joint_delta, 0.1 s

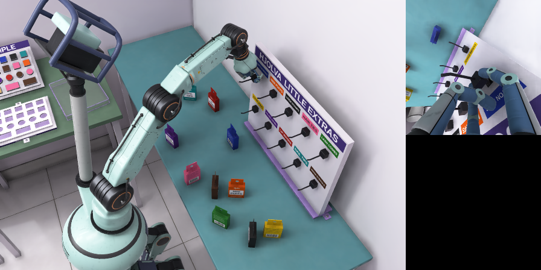R joints -19 27 42 -10 80 18, 621 166 1169, 36 0 -93, 93 0 36, 29, tips 0 28 103, 19 8 146, -17 8 146. Torso joints 185. Base. Camera -35 -839 2231, 26 59 -76, 91 -42 -2

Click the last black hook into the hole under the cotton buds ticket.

R502528450501521494485i488499496m512498495
